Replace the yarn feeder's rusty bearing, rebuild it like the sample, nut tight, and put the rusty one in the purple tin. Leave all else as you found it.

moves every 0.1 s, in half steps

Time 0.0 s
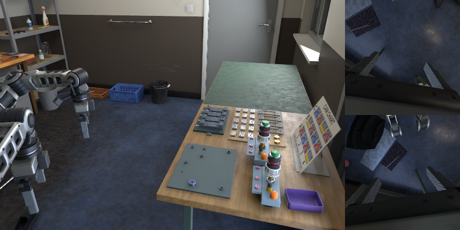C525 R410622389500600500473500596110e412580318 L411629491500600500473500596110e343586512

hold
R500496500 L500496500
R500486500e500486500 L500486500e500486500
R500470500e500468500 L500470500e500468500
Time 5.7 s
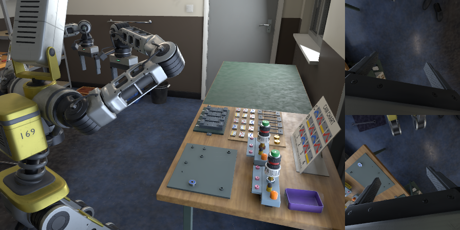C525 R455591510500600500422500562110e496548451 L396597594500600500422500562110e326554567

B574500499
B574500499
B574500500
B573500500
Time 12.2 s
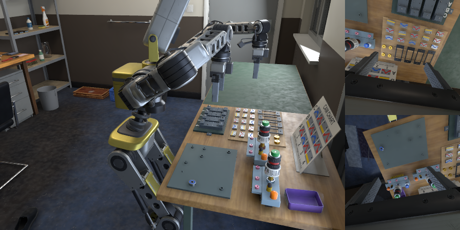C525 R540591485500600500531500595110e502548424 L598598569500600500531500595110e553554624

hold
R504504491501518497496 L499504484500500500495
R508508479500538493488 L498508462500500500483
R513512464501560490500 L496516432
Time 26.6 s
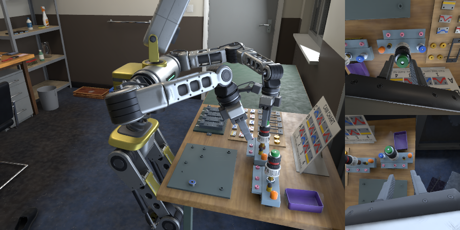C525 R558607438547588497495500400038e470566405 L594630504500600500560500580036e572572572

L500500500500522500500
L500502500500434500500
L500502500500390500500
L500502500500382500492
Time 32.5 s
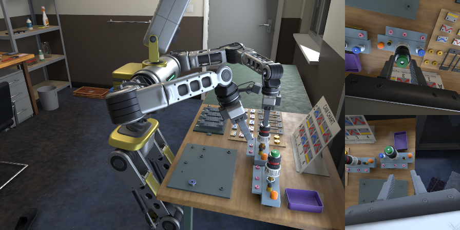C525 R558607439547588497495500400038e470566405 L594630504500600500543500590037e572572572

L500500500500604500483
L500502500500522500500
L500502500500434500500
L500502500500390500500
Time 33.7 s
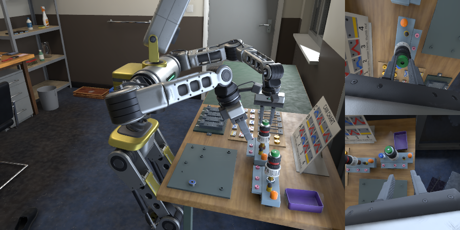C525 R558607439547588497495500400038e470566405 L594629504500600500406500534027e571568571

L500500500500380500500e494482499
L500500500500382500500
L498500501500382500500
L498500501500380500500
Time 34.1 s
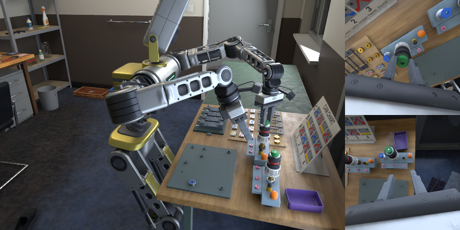C525 R558606438547588497495500400038e470566405 L594629504500600500413500450027e570565571

L498502501500380500500
L498502501500382500500
L498502501500382500500e491478494
L498502501500380500500
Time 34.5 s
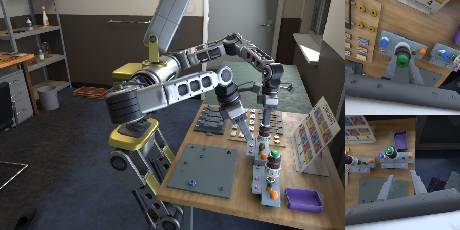C525 R558607438547588497495500400038e470566405 L594629504500600500494500400027e569561570

L498502501500380500500
L498502501500382500500
L498500501500382500500
L500500500500380500500
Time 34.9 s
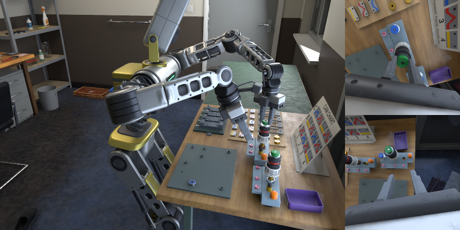C525 R558607438547588497495500400038e470566405 L594629504500600500573500432027e567557569

L500500500500380500500
L500498500498380501500
L500496500498388501500e485476488
L500496500500430500500
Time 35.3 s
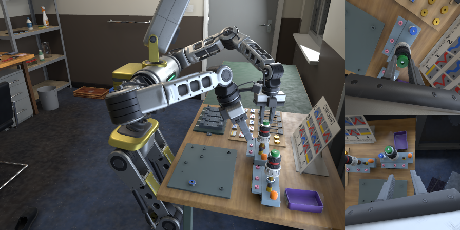C525 R558607439547588497495500400038e470566405 L594629504500600500600500507027e564553566

L500496500500474500500
hold
hold
L500500500
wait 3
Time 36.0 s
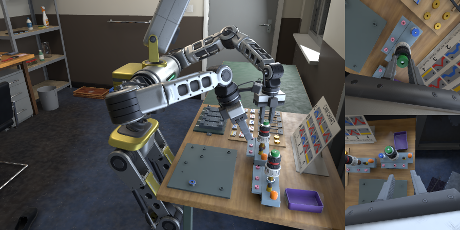C525 R558606438547588497495500400038e470566405 L594629504500600500599500511027e564553566

L500498500500546500510
L500498500500592500500
L498498501500612500500
L498500501500612500500
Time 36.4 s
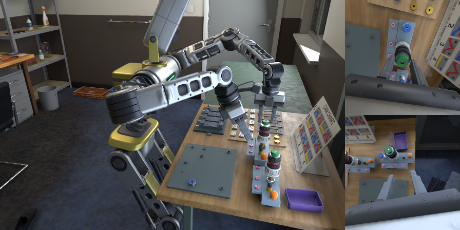C525 R558606439547588497495500400038e470566405 L594629504500600500595500469037e566555568

L500502500500612500500
L500502500500612500500
L500500500500612500500
L500500500500612500500
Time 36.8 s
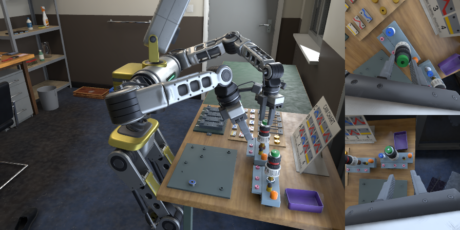C525 R558607438547588497495500400038e470566405 L594629504500600500542500409037e568560570

L500500500500612500500
L500502500500612500500e504510502
L500500500499614498500
L500500500499614498500
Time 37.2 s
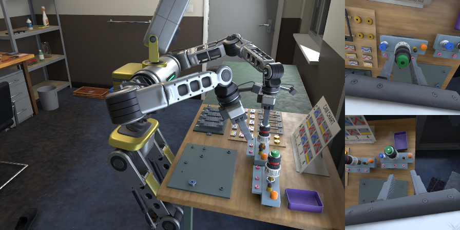C525 R558607438547588497495500400038e470566405 L594629504500600500452500413037e569562570

L500502500500612500500
L500502500500612500500
L500500500500612500500
L500500500500612500500
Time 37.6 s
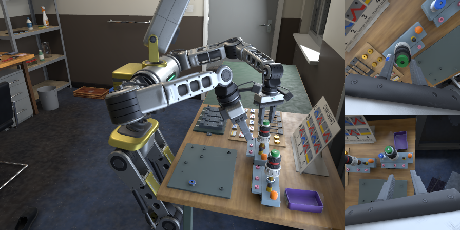C525 R558607438547588497495500400038e470566405 L594629504500600500403500477037e570566572

L500500500500612500500
L500500500500612500500
L499500498500612500500e501506502
L500502500500612500500
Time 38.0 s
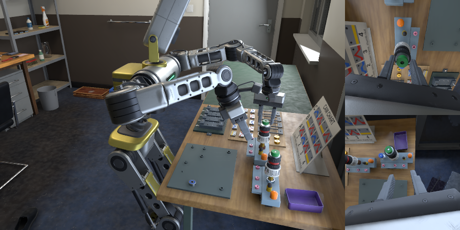C525 R558606439547588497495500400038e470566405 L594629504500600500417500555037e571569572

L500500500500614500500
L500500500500612500500
L500500500500612500500
L500502500500612500500
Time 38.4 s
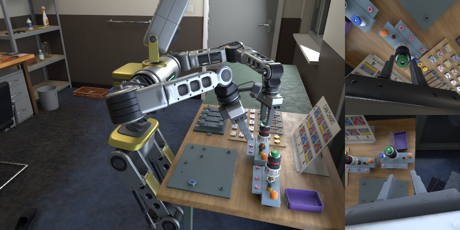C525 R558607439547588497495500400038e470566405 L594629504500600500475500597037e572571572

L500502500500612500500
L500500500500598500483e500502500
L500500500500522500500
L500498500500438500500
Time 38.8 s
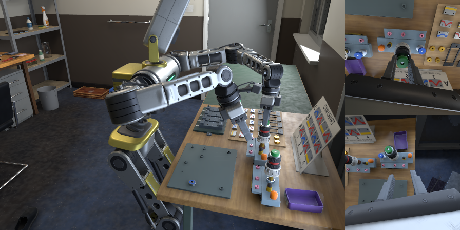C525 R558607438547588497495500400038e470566405 L594630504500600500544500590027e572572572

L500498500500396500500
L500498500500388500492
L500498500500386500500
L500498500500386500500e496484498
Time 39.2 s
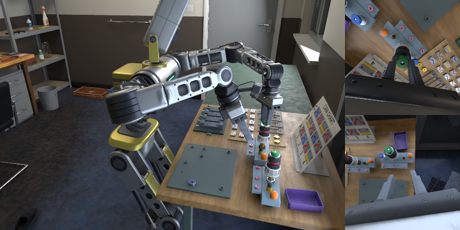C525 R558607438547588497495500400038e470566405 L594629504500600500463500593026e572571572

L501498502500388500500
L501498502500388500500
L501498502500388500500
L501498502502388499500
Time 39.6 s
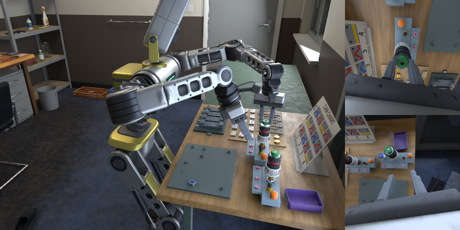C525 R558607438547588497495500400038e470566405 L594629504500600500411500545026e571568572

L499498503502386499500
L499498503500386500500e495482496
L498498501500388500500
L498498501500388500500
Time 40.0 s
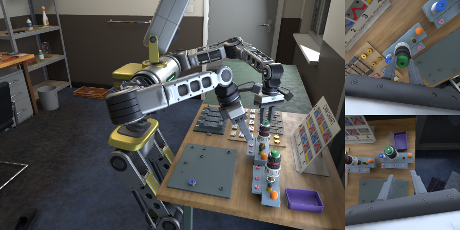C525 R558607438547588497495500400038e470566405 L594629504500600500411500455026e570565571

L498498501501388502500
L498498501501388502500
L498498501500388500500
L498498501500388500500e492478495
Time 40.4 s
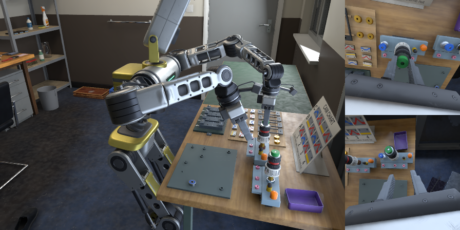C525 R558607438547588497495500400038e470566405 L594629504500600500473500404026e569563570

L498498501500388500500
L498498501500386500500
L498498501500386500500
L497498499500388500500
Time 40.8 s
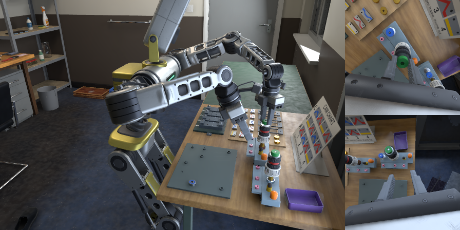C525 R558607438547588497495500400038e470566405 L594629504500600500553500415026e567559569

L497498499498388501500
L497496499498388501500e488478488
L499496498500388500500
L500496500500396500500
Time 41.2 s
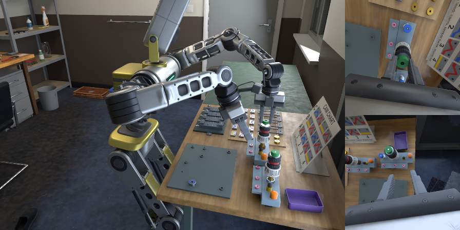C525 R558607439547588497495500400038e470566405 L594629504500600500598500481026e565554567

L500498500500434500500
L500500500500476500500
L500500500500496500500
hold
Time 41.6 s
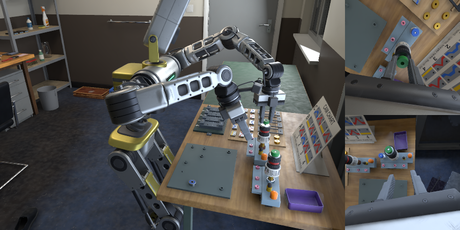C525 R558607438547588497495500400038e470566405 L594629504500600500599500511026e564553566

L500498500
L500484500
L497470499500504500500
L483466492500520500500
